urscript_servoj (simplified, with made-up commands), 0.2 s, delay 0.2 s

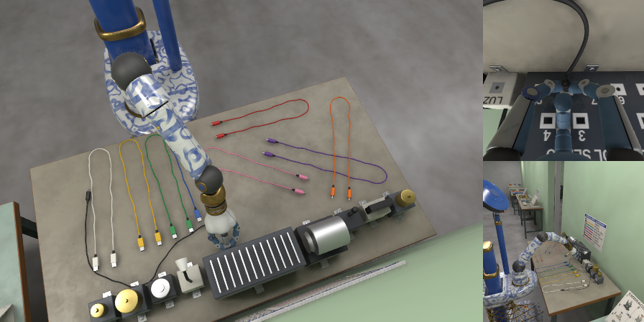R joints -1 35 18 90 -42 27 -14, 696 117 49, 58 -1 -81, 41 86 29, 14, tips 0 -9 146, 12 11 142, 18 -10 95. Torso joints 403. Base. Camera 863 78 1086, -37 15 -92, 33 94 2
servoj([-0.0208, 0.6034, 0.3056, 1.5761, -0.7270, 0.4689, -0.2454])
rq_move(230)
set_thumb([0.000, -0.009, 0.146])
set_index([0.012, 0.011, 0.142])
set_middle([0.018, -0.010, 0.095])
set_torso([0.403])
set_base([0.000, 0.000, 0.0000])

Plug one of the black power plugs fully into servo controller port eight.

servoj([-0.0231, 0.6086, 0.3022, 1.5694, -0.7299, 0.4649, -0.2432])
rq_move(184)
set_thumb([0.000, -0.026, 0.145])
set_index([0.031, 0.017, 0.143])
set_middle([0.018, -0.011, 0.095])
